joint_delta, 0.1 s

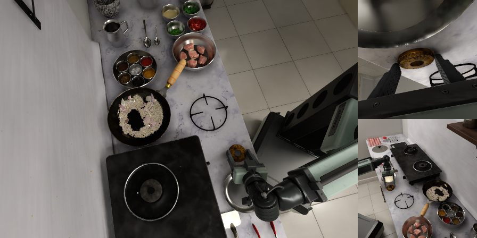R joints 35 10 -44 -104 -75, 337 -407 840, -58 -41 -70, 57 -82 2, 69. Torso joints 520. Camera 583 -528 1665, -28 -18 -94, -52 85 -1

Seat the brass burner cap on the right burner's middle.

R500500499499500489
